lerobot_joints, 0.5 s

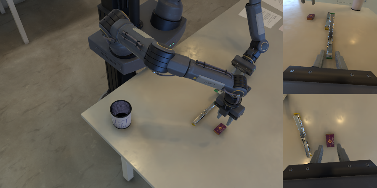R joints 7 72 36 58 -59 71 -52, 622 -100 834, 0 -1 -100, 100 -4 0, 39. L joints 32 68 10 79 33 59 40, 500 157 771, 0 -88 -47, -100 0 0, 30. Torso joints 523. Base. Camera 864 -846 1923, -43 43 -79, 71 70 0
{"right_j1.pos": 6.7, "right_j2.pos": 72.0, "right_j3.pos": 35.7, "right_j4.pos": 58.1, "right_j5.pos": -58.6, "right_j6.pos": 71.3, "right_j7.pos": -52.1, "right_grip.pos": 35, "left_j1.pos": 31.9, "left_j2.pos": 68.2, "left_j3.pos": 10.0, "left_j4.pos": 78.7, "left_j5.pos": 32.8, "left_j6.pos": 58.6, "left_j7.pos": 39.9, "left_grip.pos": 27, "t1.pos": 522.7, "forward.pos": 0.0, "left.pos": 0.0, "turn_left.pos": 0.0}

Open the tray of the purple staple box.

{"right_j1.pos": 8.2, "right_j2.pos": 76.5, "right_j3.pos": 35.7, "right_j4.pos": 57.2, "right_j5.pos": -61.7, "right_j6.pos": 68.1, "right_j7.pos": -51.6, "right_grip.pos": 35, "left_j1.pos": 33.1, "left_j2.pos": 64.7, "left_j3.pos": 9.3, "left_j4.pos": 78.5, "left_j5.pos": 32.0, "left_j6.pos": 62.7, "left_j7.pos": 41.0, "left_grip.pos": 27, "t1.pos": 522.5, "forward.pos": -0.1, "left.pos": 0.0, "turn_left.pos": 0.0}
